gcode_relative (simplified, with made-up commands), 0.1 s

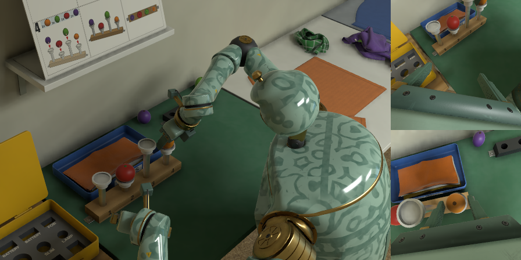R 494 -233 119, 43 -23 -87, -47 -88 0, 55. L 469 122 133, 34 -65 -68, -94 -22 -26, 110. Base. Camera 172 1055 1172, 15 -78 -60, -97 -24 7

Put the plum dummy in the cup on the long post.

T1 G91 G1 X-2.1 Y1.1 Z5.6 A0.0 B0.0 C0.0 S57.5
T2 G91 G1 X0.0 Y0.0 Z0.0 A0.0 B0.0 C0.0 S110.0
